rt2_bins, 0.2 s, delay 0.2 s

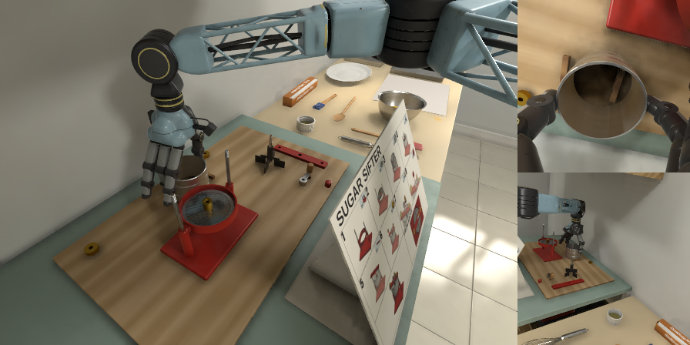R 855 -112 82, 1 -1 -100, -14 99 -1, 102, tips 0 -66 176, 30 109 169, 0 59 178, -30 109 169. Camera 432 248 510, 38 -67 -64, -87 -50 1

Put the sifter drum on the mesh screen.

0 128 128 144 128 128 153 110 128 128 128 128 126 128 128 128 128 128 126 128
